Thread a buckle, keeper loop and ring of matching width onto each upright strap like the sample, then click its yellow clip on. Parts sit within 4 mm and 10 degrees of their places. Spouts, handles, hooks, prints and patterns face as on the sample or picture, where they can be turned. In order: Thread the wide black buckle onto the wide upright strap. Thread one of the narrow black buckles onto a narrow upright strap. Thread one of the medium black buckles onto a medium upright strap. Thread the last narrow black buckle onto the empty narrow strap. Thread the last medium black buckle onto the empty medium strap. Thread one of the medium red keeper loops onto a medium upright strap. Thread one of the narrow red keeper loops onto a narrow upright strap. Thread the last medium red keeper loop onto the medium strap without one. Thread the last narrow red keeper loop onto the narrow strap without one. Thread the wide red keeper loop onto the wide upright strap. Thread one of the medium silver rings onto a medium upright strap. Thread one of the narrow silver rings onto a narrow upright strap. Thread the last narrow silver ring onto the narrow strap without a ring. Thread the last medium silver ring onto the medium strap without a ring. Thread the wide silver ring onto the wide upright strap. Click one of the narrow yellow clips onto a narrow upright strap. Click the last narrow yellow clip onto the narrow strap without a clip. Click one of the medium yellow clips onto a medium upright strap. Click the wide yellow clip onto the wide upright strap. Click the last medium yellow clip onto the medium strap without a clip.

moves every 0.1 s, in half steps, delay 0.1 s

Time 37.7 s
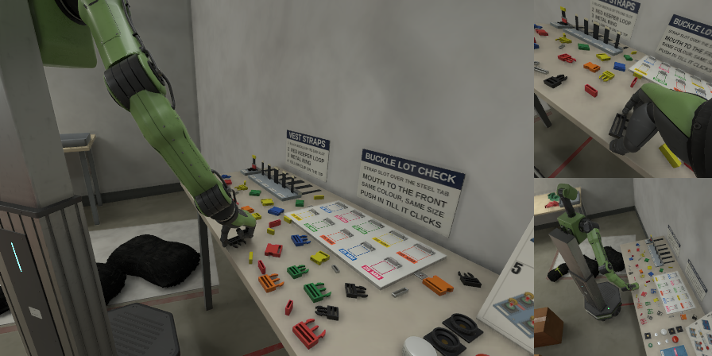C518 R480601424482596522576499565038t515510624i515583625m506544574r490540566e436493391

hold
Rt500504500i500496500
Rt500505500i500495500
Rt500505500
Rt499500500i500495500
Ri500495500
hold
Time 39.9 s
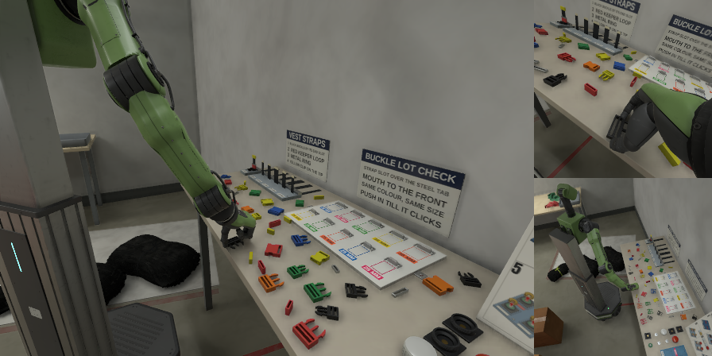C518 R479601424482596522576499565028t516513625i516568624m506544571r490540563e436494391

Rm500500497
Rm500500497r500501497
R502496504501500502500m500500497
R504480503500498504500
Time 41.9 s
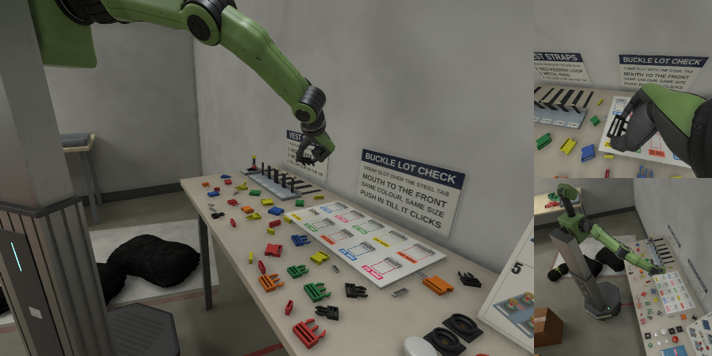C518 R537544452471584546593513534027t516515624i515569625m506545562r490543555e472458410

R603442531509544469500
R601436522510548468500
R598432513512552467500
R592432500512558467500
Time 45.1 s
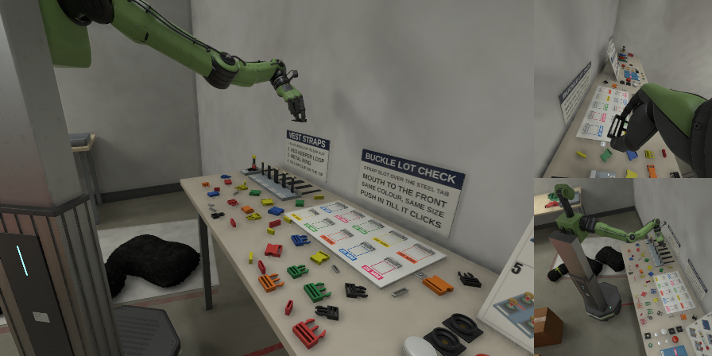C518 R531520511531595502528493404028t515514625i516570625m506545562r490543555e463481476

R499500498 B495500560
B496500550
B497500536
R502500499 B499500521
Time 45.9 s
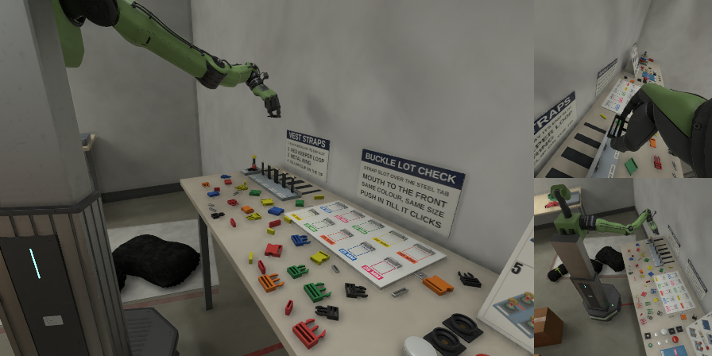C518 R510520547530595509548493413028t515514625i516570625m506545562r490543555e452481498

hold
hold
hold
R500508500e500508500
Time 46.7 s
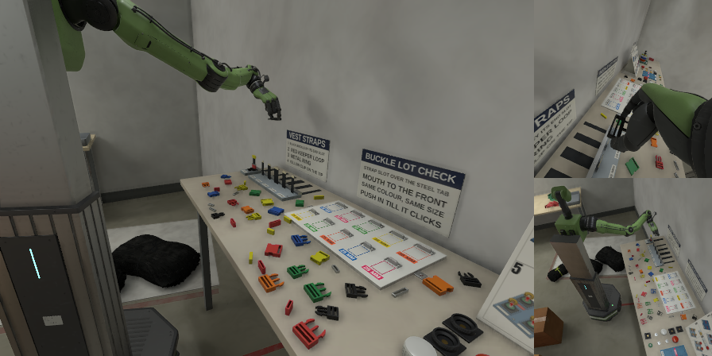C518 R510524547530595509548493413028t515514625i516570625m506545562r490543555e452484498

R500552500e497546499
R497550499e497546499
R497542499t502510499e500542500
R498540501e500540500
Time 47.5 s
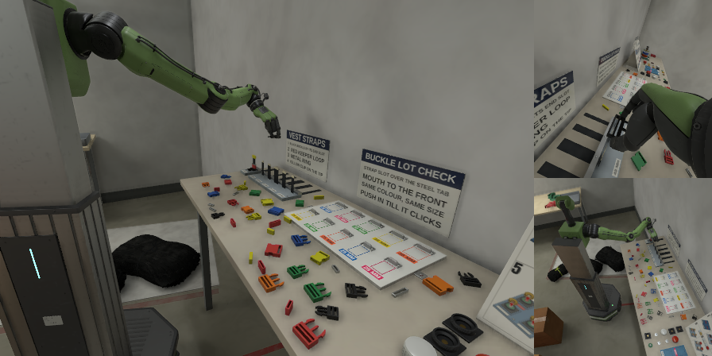C518 R510543547530595509548493413028t516514625i516569625m506545562r490543555e451503498

R500538500e500540500
R500540500t499510499e500542500
R498540501e500542500
R498540501e500542500
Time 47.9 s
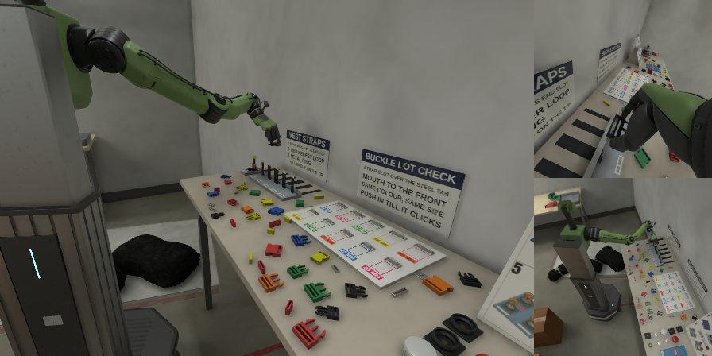C518 R510552547530595509548493413028t516514625i516569625m506545562r490543555e451512498

R500542500e500542500
R499542498e500542500
R499540498e500540500
R500538500e500538500
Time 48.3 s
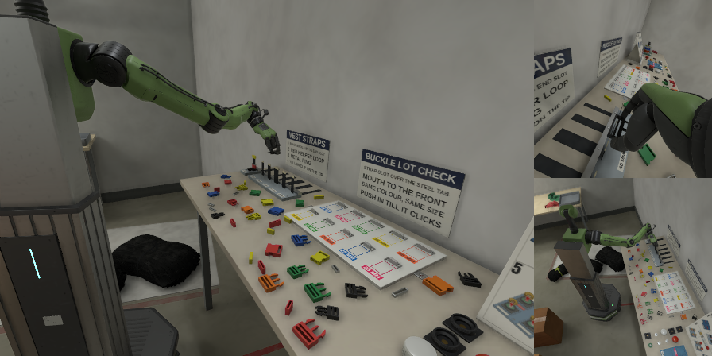C518 R510562547530595509548493413028t515514625i516570625m506545562r490543555e451521498

R500538500e500538500
R498536501e500538500
R498528501e502536499
R500518500e503528501
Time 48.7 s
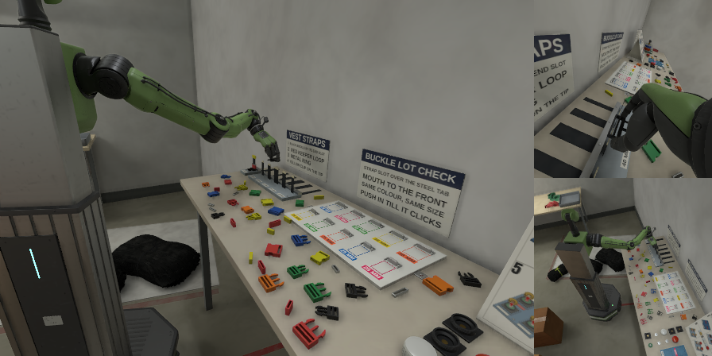C518 R510570547530595509548493413028t515514625i516570625m506545562r490543555e451530498

R500508500
hold
hold
hold
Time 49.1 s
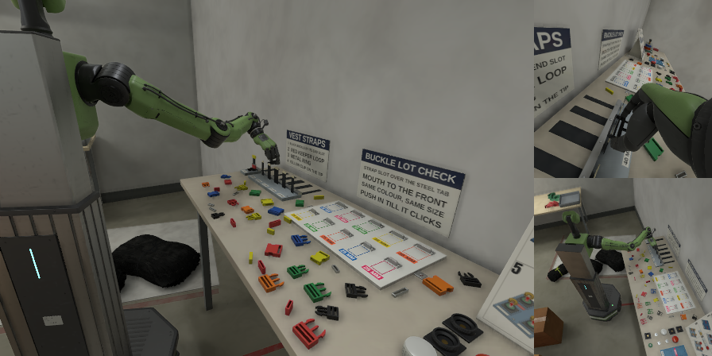C518 R510573547530595509548493413028t515514625i516570625m506545562r490543555e452533498

hold
R500506500
R499512498
R499516498
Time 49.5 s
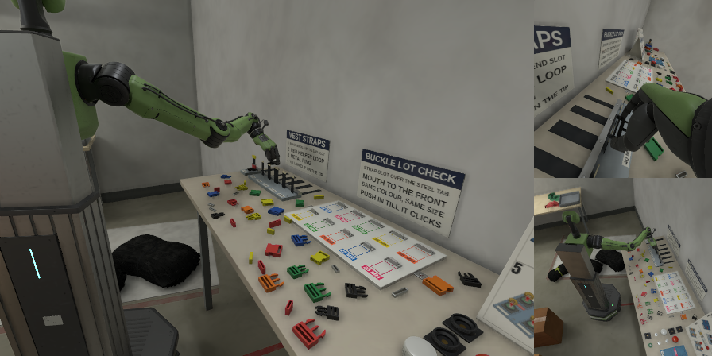C518 R510574547530595509548493413028t515514625i516570625m506545562r490543555e452534498

R500514500501502502500t502510499
R500508500
hold
hold
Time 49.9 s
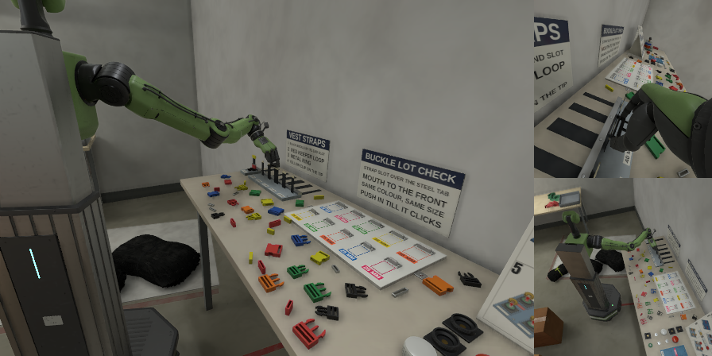C518 R510576547529595509548494412028t516514625i516569625m506545562r490543555e451534498

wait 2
R501504497498498501500
R501510497
R500514500
R500516500t499510499
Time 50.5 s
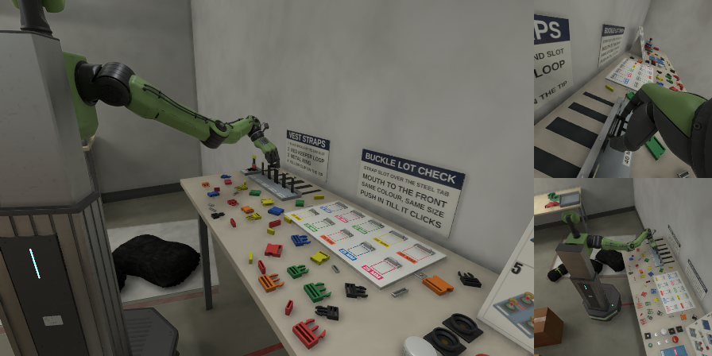C518 R510577546529595509548493413028t516514625i516569625m506545562r490543555e451534498

R500524500500500500500
R499534498501500502500
R499544498503500501500
R500550500
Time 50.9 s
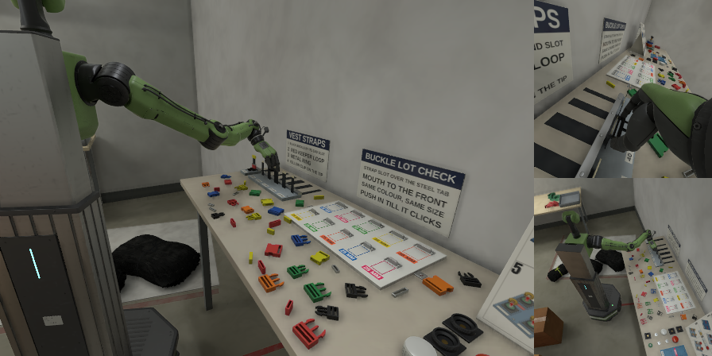C518 R510582546528595509549494413028t515514625i516569625m506545562r490543555e450536498

R500552500504500500500e488514504
R500548500505500502500
R499538498t501512499i501489497
R497530499503500501500t501511499i501491498
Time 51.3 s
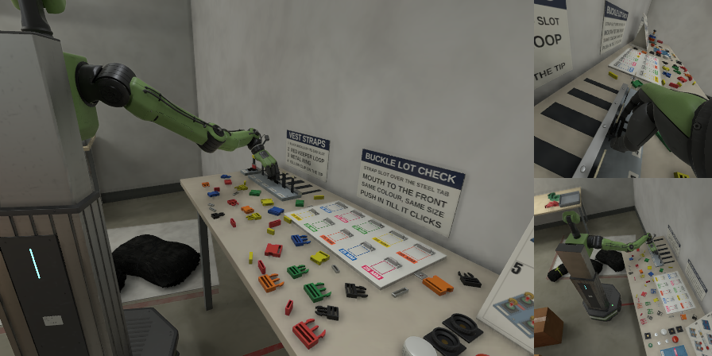C518 R511593546528595513549497413028t515514625i516569625m506545562r490543555e447538499

R500514500
hold
Rt501513499i501488497
Rt501515498i501486496
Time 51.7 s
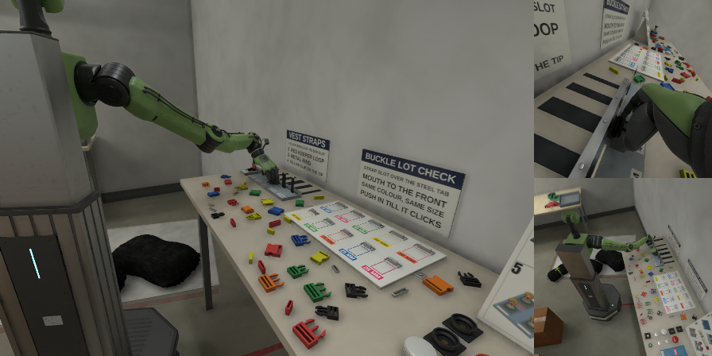C518 R510597546527595514549499413028t515514625i516569625m506545562r490543555e446539500

Rt501512499i501488497
Rt501504500i501496500
R499502498t500499500i501501500
Rt500497500i501502500
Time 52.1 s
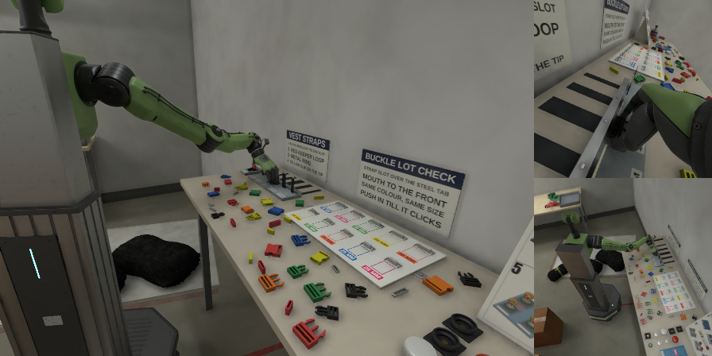C518 R510597546527595514549499413028t515514625i515570625m506545562r490543555e446539500

R499498498t500496500i500503500
R499484498497500499500t500495500i500504500
R500462500495500498500t500494500i500510500m500499505r500498505
R500430500494500496500t500499500m500498507r500499505
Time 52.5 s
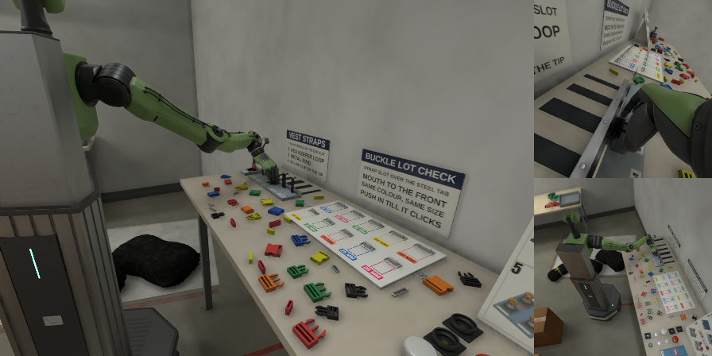C518 R510595546527595513549498413034t515510625i515574625m506545562r490543555e447539500

R501404497494502496500t500502500i500506500m500498508r500499505
R511402490494506496500m500500506r500499506
R521414480495510496500m500501505
R528446475498512496500r500499504
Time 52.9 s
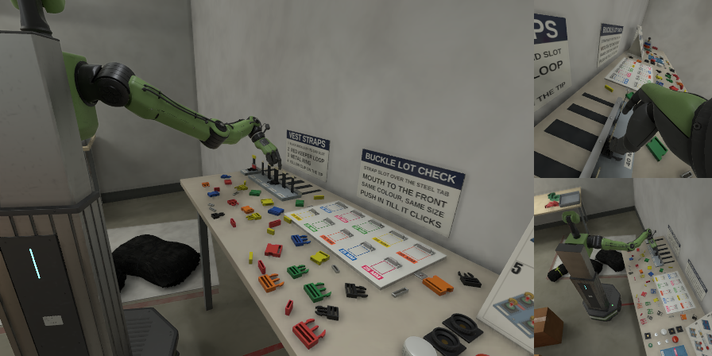C518 R512575545530595508546493412037t515511625i515582625m506543571r490541563e451534498

R529478474498510496500t500501500m500500502r500500502
R518496482498506496500
hold
hold
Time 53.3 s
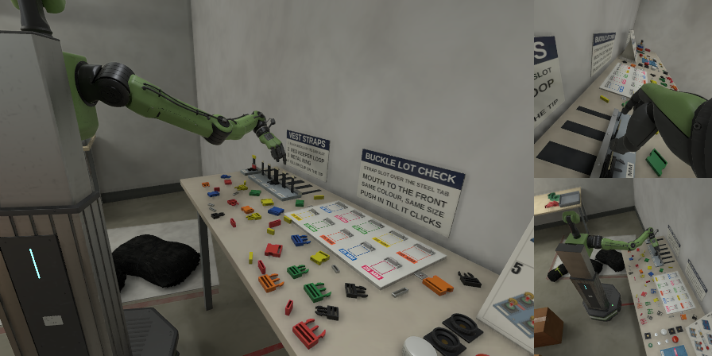C518 R517570540533594505540491409036t515511625i515582625m506544574r490540566e454530497

R498500501500500500500
hold
R500500500 B496500494
B488500482
B480501468
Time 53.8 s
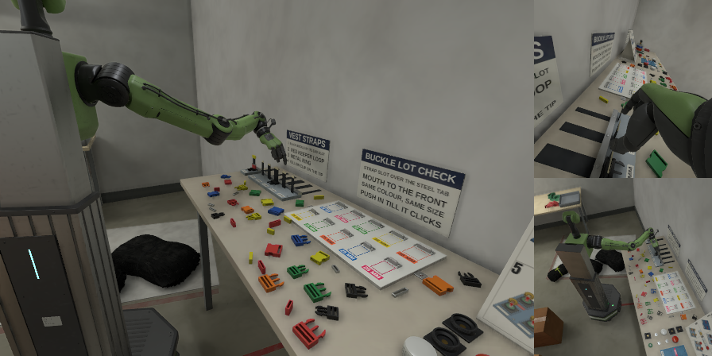C518 R518570538533594504539491408036t515512625i515582625m506543574r490540566e455530496

R504498491 B472501456
B466502447
B461502439
R499498498 B457503433
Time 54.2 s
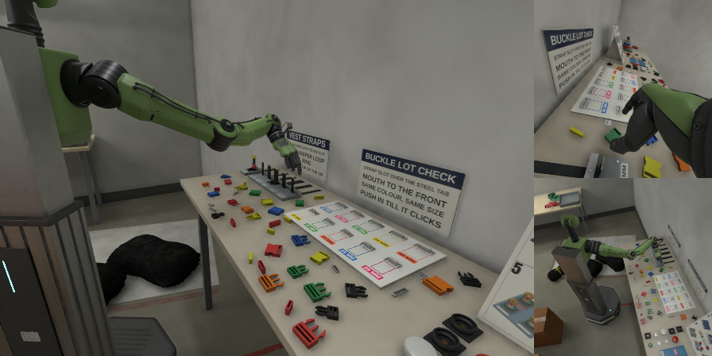C518 R533570498533594500525491404036t515512625i515582625m506543574r490540566e462530470

B453503428
B452503426
B452503427
R498498501 B454503428
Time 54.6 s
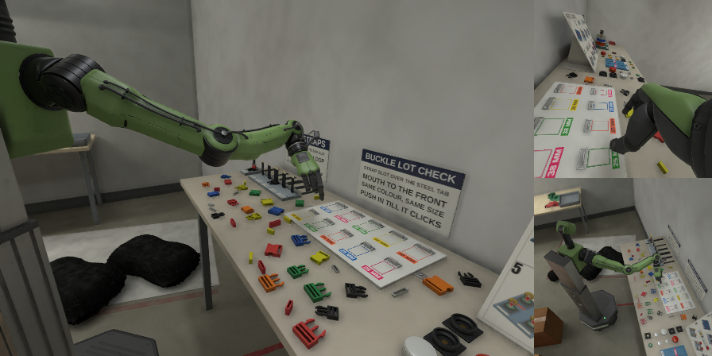C518 R543570435532594492503491400036t515512625i515582625m506543574r490540566e468530425

B456503432
B461503439
B467502449
R497498504 B473501460
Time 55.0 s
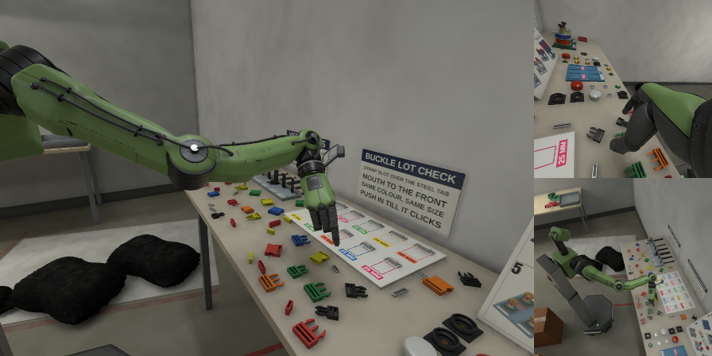C518 R539570377530594486483491402036t515512625i515582625m506543574r490541566e464530380

R497500508 B480501471
B489501482
R500500504
hold
